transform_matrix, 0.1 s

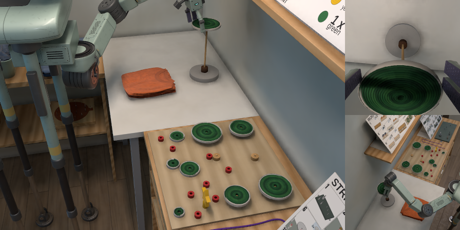R 719 292 1066, 22 5 -98, -22 98 0, 117. Base. Camera 450 -1233 1728, 8 80 -60, 99 -10 0
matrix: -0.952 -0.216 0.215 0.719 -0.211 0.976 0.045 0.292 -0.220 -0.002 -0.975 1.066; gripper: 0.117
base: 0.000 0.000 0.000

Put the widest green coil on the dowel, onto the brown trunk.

matrix: -0.951 -0.217 0.220 0.723 -0.211 0.976 0.052 0.296 -0.226 0.003 -0.974 1.064; gripper: 0.104
